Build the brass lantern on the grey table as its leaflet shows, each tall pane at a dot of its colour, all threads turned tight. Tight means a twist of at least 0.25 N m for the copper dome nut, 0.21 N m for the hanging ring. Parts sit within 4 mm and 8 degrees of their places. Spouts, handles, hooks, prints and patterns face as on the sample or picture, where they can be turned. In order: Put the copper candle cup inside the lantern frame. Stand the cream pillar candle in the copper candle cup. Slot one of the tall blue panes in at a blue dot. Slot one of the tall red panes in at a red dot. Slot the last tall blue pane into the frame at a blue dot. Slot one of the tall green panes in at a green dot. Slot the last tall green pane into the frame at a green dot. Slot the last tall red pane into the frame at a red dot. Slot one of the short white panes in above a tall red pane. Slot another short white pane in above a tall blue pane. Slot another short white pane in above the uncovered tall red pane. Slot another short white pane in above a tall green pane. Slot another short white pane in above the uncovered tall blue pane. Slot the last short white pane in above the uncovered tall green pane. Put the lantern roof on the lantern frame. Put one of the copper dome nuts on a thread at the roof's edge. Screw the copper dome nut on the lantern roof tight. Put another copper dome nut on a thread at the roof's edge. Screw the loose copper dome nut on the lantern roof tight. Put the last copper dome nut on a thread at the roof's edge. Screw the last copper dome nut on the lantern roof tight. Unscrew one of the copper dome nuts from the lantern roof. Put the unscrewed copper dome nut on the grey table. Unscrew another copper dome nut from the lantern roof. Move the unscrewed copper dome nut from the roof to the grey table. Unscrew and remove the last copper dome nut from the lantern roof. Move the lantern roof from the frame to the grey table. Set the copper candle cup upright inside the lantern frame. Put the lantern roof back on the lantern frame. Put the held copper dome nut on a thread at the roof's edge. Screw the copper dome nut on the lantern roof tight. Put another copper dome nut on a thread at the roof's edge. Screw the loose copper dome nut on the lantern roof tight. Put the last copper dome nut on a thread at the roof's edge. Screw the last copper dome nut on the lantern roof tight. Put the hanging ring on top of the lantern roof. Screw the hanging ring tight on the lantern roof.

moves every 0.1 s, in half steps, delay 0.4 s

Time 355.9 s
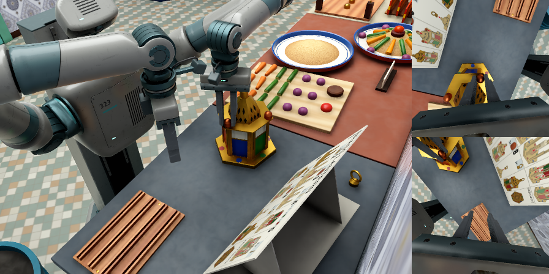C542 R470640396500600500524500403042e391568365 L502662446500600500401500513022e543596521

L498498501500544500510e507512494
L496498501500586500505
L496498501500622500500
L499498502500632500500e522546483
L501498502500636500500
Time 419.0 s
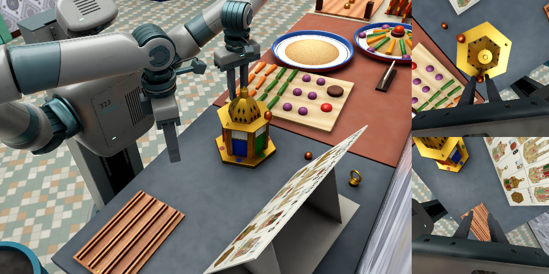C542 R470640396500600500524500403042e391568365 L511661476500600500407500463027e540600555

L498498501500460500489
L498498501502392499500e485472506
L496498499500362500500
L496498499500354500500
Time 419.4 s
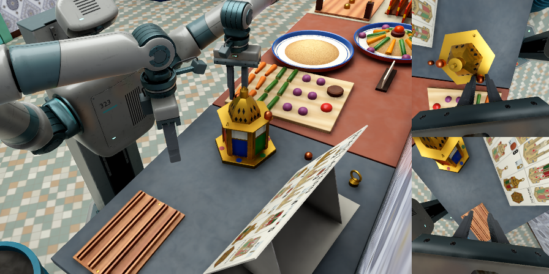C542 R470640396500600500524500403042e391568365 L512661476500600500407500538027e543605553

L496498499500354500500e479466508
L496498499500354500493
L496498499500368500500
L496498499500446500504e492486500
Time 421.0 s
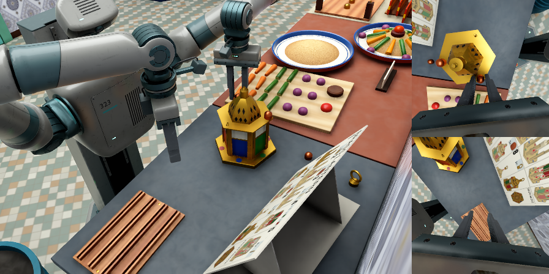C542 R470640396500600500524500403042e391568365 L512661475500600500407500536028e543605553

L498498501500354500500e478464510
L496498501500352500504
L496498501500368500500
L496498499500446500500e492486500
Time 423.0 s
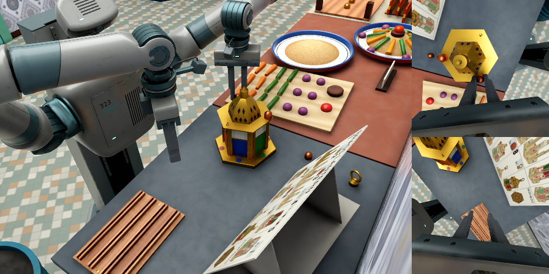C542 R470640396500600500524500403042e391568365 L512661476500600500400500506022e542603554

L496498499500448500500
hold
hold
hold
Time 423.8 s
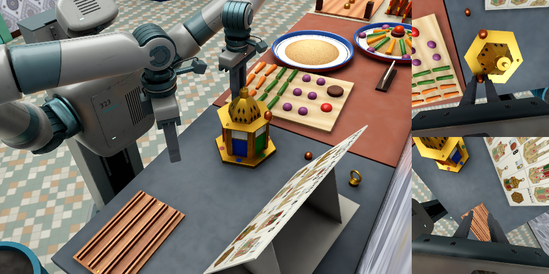C542 R470640396500600500524500403042e391568365 L512662476500600500441500419022e538597556

L496480499
L496484499
hold
hold
hold
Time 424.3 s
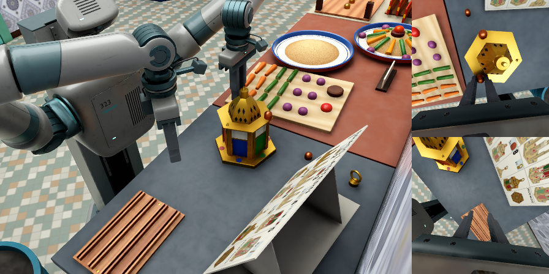C542 R470640396500600500524500403042e391568365 L512660476500600500441500419022e537596556

L500478500
L504456499
L523438493500496500500
L546438485500490500500
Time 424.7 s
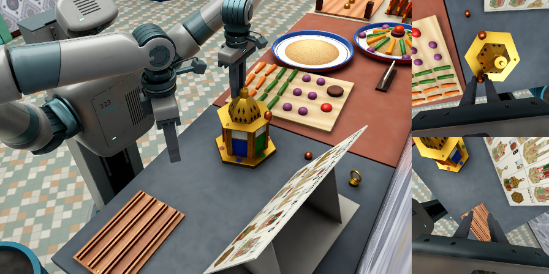C542 R470640396500600500524500403042e391568365 L511659475499600500441500419022e537595556

L569462479502476499500
L584492472502466499500e507500481
L597524468501456498500e513510480
L606546464499454498500e519518478
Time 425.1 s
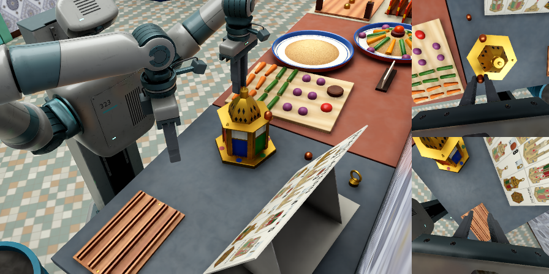C542 R470640396500600500524500403042e391568365 L513652475499600500442499419022e536594556

L614560462499452496500
L618568461499454498500
L614576464499454496500
L607586466499454496500
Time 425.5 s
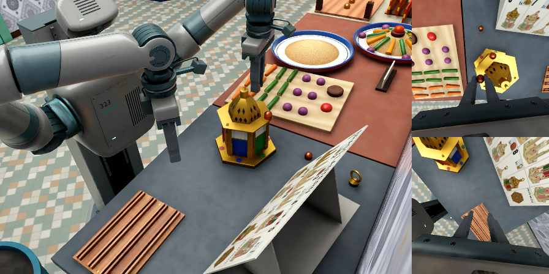C542 R470640396500600500524500403042e391568365 L528651470499600501458500409022e537594554

L592602472499460496500
L574614475499468498500e528544467
L553626483499480498500e528548473
L535628486e525548478
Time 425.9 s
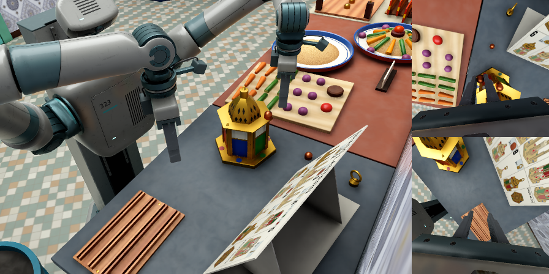C542 R470640396500600500524500403042e391568365 L547662464499600500484500401022e541599549

L519610493
L507582496
L502550499
L498530501
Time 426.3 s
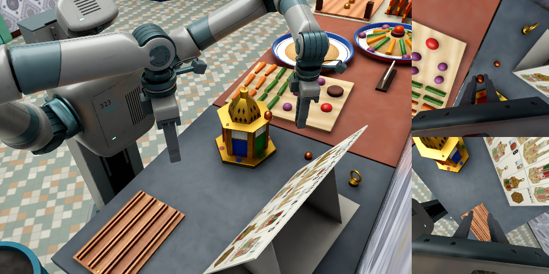C542 R470640396500600500524500403042e391568365 L560684460499600501502501400022e547608543

L496518501
L496512499
L498506499
hold
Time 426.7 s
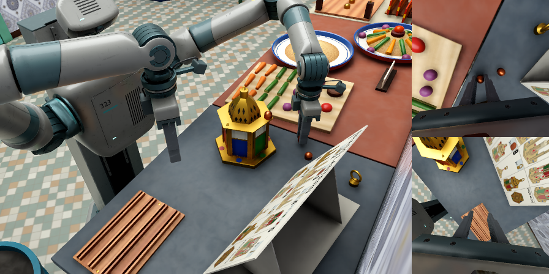C542 R470640396500600500524500403042e391568365 L561696460500600500502500400022e549613542

hold
L498498501
hold
hold
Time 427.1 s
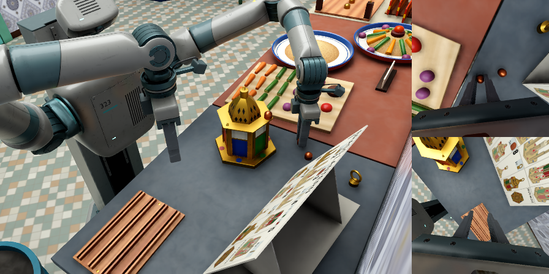C542 R470640396500600500524500403042e390568365 L561698460500600500502500400022e549613542

L498498501500500500512
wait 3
L498488501
L498470501
L496442499
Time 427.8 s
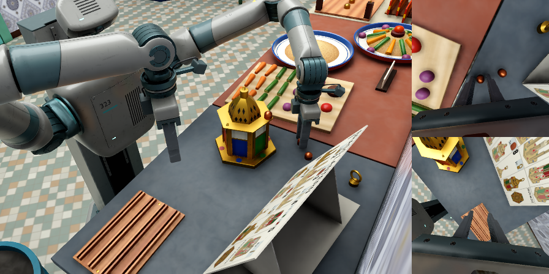C542 R470640396500600500524500403042e391568365 L561698460499600500502500400034e549614542

L493410498e485462500
L487388497e481452499
L480376495e478446496
L472382496500510500500e479450493
L467398493500524500500
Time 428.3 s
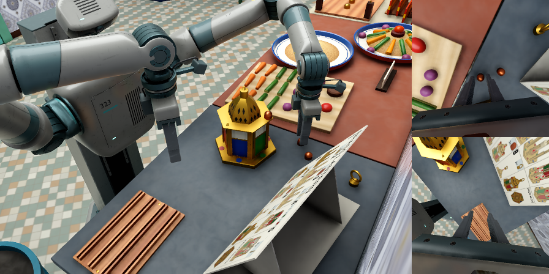C542 R470640396500600500524500403042e391568365 L561692460500600500502500400034e549612543

L460418492500536500500
L456434492500544500500
L449444489500546500500
L445452489500546500500
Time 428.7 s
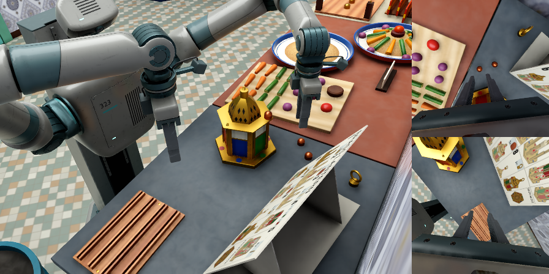C542 R470640396500600500524500403042e391568365 L558673459500600500499500400034e545604543

L440456488500546500500
L440458488500546500500
L440462488500546500500
L445466489500546500500e491480482
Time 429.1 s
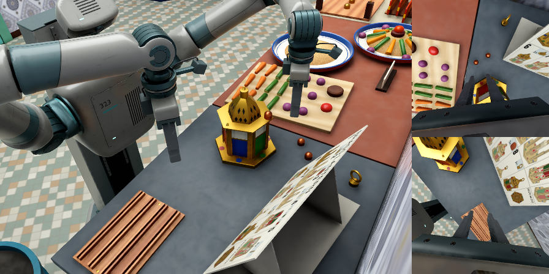C542 R470640396500600500524500403042e391568365 L550661457500600500472500404034e543599542

L449472489500546500500
L456478490500544500500
L459488493500536500500
L465502493500522500500
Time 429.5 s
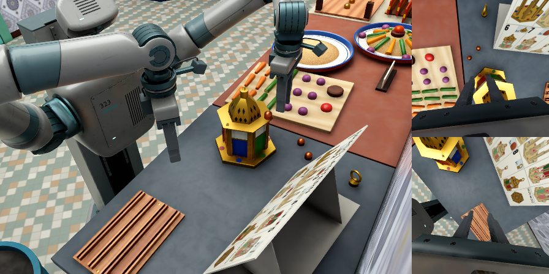C542 R470640396500600500524500403042e391568365 L542656455500600500451500413034e542596540

L472510496
L481510497
hold
hold
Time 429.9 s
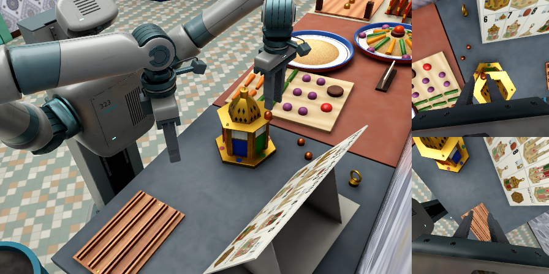C542 R470640396500600500524500403042e391568365 L535653454500600500432500427034e541594538

hold
L498514501
L500530500501502502500
L500542500
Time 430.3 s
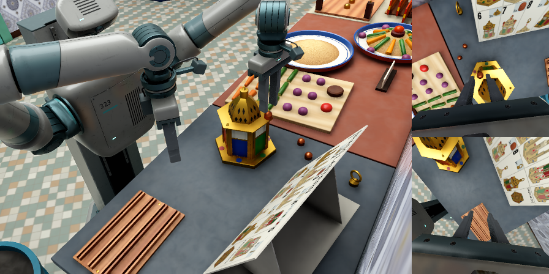C542 R470640396500600500524500403042e391568365 L532654453500600500430500429034e541594537

L500542500
L498528501
L496514501
hold
L498500501499500498478
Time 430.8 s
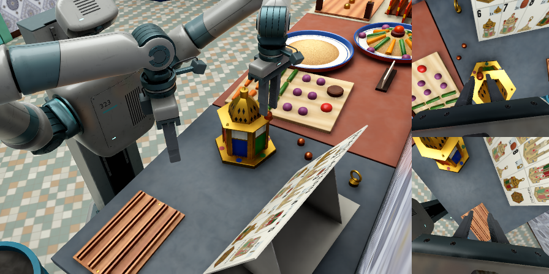C542 R470640396500600500524500403042e391568365 L532658453499600500429500429034e542596537

hold
L498498501
hold
hold
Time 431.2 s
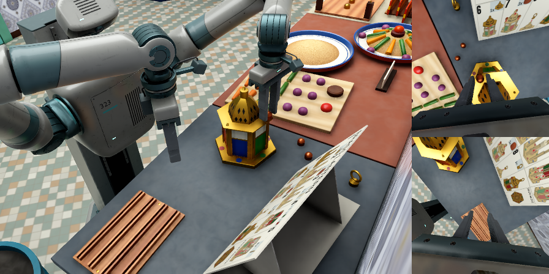C542 R470640396500600500524500403042e391568365 L532662453499600500429499429034e543598537

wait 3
L498498499500496500500
L498498499500476500500
L498498499500454500500e491484498
L498498499500432500500
L496498501500420500500
L496498501500402500500
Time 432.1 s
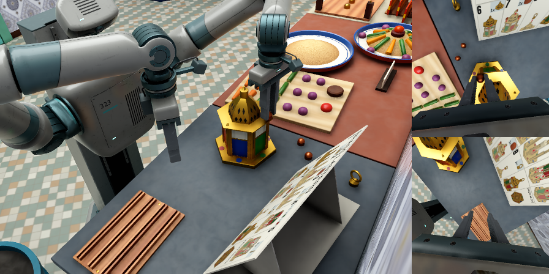C542 R470640396500600500524500403042e391568365 L532662453500600500429500429022e543598537

L496498501500384500500e481468499
L498498499500370500500
L498498499500376500510
L498498499500448500506
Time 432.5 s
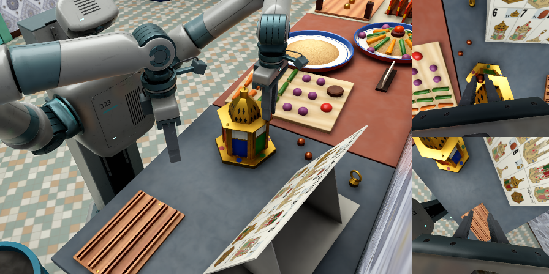C542 R470640396500600500524500403042e391568365 L532662453500600500452500412023e542595537

L498498501500532500500
L498498501500598500500e518528497
L499498502500626500500
L498498501500634500500
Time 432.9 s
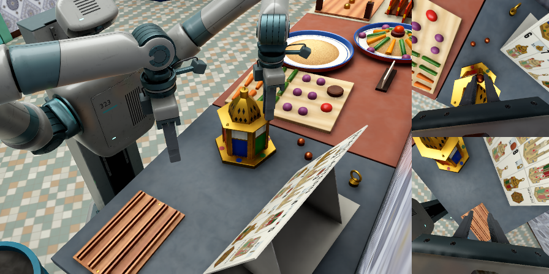C542 R470640396500600500524500403042e391568365 L532662453500600500517500401030e538590538

L498498501500636500500e522536496
L498498501498636501500
L498498501500622500500
L496498501500548500500
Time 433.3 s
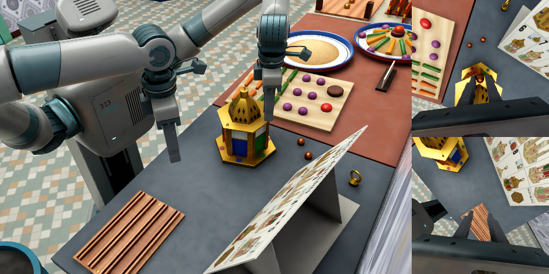C542 R470640396500600500524500403042e391568365 L532662453499600500485500401028e540593537

L498498501500460500488e496488499
L496498501500392500500
L496498501500364500500
L496498501500356500500e477462500
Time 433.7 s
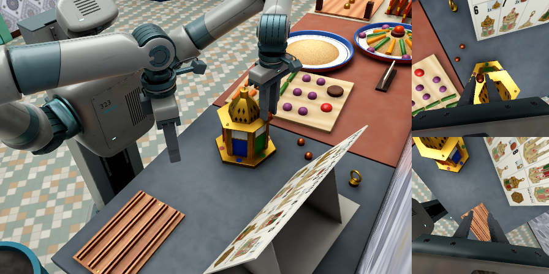C542 R470640396500600500524500403042e391569365 L532662453499600500421500439028e543599537

L496498499500352500500
L496498499500352500504
L496498499500368500500e474460495
L496498499500446500500
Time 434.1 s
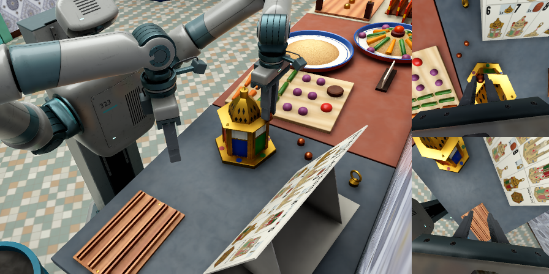C542 R470640396500600500524500403042e391568365 L532662453499600500448500415022e542596537

L496498499500536500510
L496498499500606500505
L501498502500636500500e526540495
L501498502500644500500
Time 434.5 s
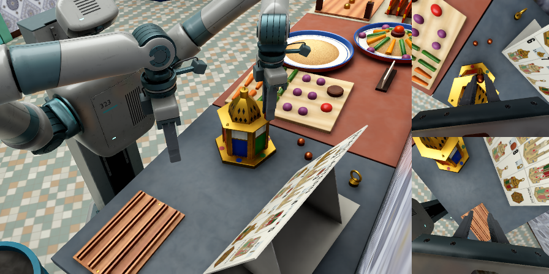C542 R470640396500600500524500403042e391568365 L532662453500600499527500404023e538589538

L498498501500646500500
L496498501499646498500e523538492
L496498501500632500500
L498498501500558500500
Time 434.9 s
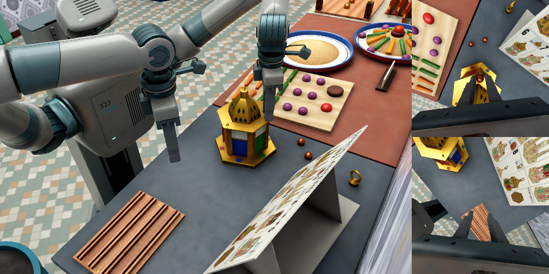C542 R470640396500600500524500403042e391568365 L532662453499600500492500400028e540592538

L498498501500470500488e496492499
L498498501500402500500
L498498501500372500500
L496498501500366500500e479464500
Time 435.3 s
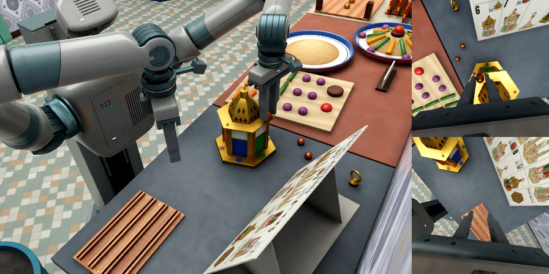C542 R470640396500600500524500403042e391568365 L532662453500600500422500438028e543598537

L496498499500364500500
L496498499500364500500
L496498499500370500500
L496498499500406500500e482472497
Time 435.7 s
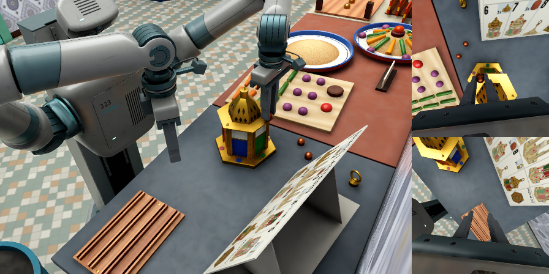C542 R470640396500600500524500403042e391568365 L532662453499600500445500417022e542596537

L496498499500448500500
hold
hold
hold
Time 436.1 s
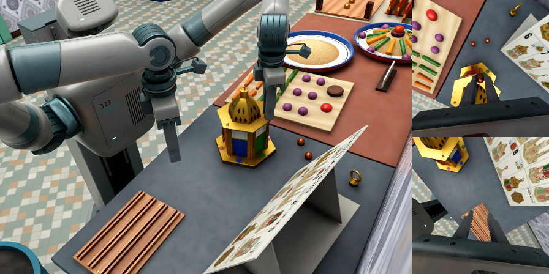C542 R470640396500600500524500403042e391568365 L532662453500600500518500402022e539590538

hold
L496498499500544500510
L496498499500588500506
L498498501500624500500e526538495
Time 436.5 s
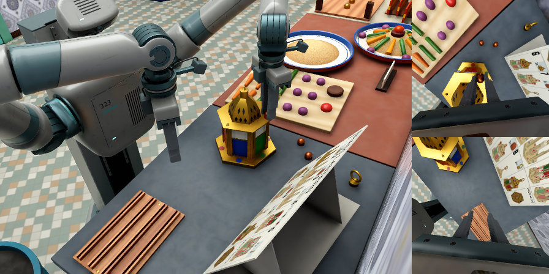C542 R470640396500600500524500403042e391568365 L532662453500600500540500409022e537588538

L500498500500634500500
L499498502500636500500
L498498501500636500500e521536494
L498498501500636500500
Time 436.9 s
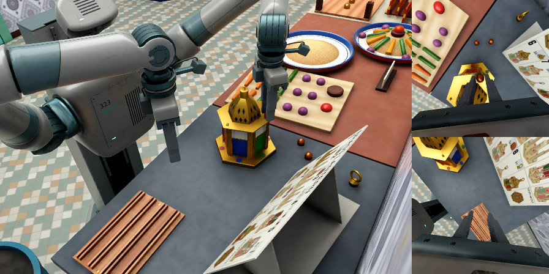C542 R470640396500600500524500403042e390568365 L532662453500600500504500400028e539591538

L498498501500622500500
L498498501500548500500
L498498501500460500488e496490499
L496498501500392500500
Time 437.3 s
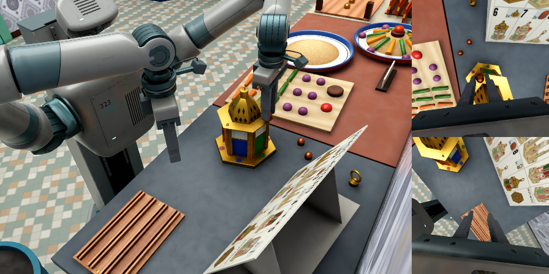C542 R470640396500600500524500403042e391568365 L532662453500600500441500420028e542596537

L496496499499362498500e478460502
L496496501499356498500
L496496499500354500500e475458501
L496496499500352500504
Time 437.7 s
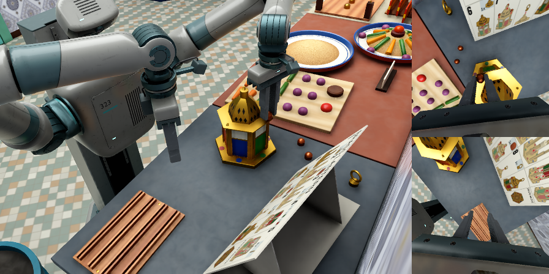C542 R470640396500600500524500403042e391568365 L532662453499600500425500434023e544599537

L496496499500368500500
L496498499500446500500
L496498499500536500510e507510496
L496498499500606500505
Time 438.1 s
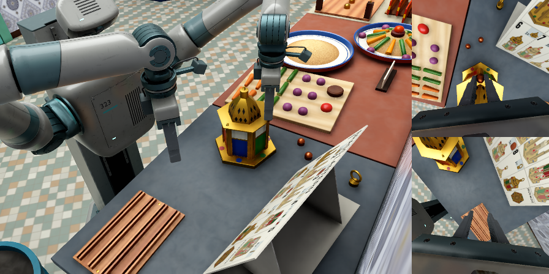C542 R470640396500600500524500403042e391568365 L532662453500600500497500400023e540593538

L498498501500636500500
L499498502500644500500e526540495
L500498500500646500500
L498498501500646500500
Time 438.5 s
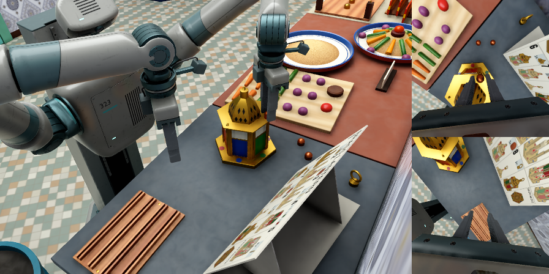C542 R470640396500600500524500403042e391568365 L532662453500600500521500402033e538589538

L498498501500632500500e519534493
L498498501500554500500
L498498501500464500488
L496498501500394500500e484472502
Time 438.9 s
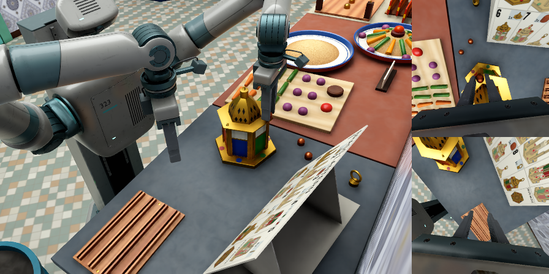C542 R470640396500600500524500403042e391568365 L532662453500600500444500417028e542596537

L496498501500364500500
L496498501500356500500
L496498499500352500500e475460501
L496498499500352500500
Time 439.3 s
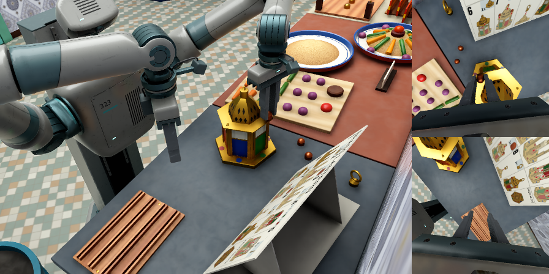C542 R470640396500600500524500403042e391568365 L532662453500600500425500433022e544599537

L496498499500368500500
L496498499500446500500
L496498499500536500510e507510496
L496498499500606500505
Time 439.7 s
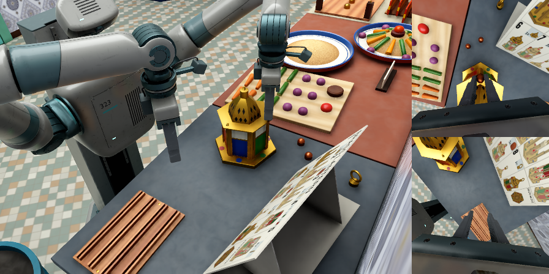C542 R470640396500600500524500403042e391568365 L532662453500600500508500400022e539591538

L498498501500638500500
L499498502500646500500e526540495
L499498502500646500500
L498498501498646501500
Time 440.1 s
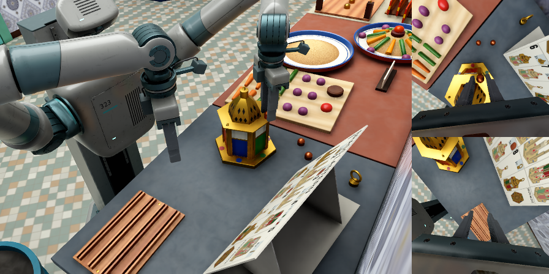C542 R470640396500600500524500403042e391568365 L532662453500600500522500402032e538590538

L498498501500632500500e519532493
L498500501500558500500
L498498501500470500488
L496498499500402500500
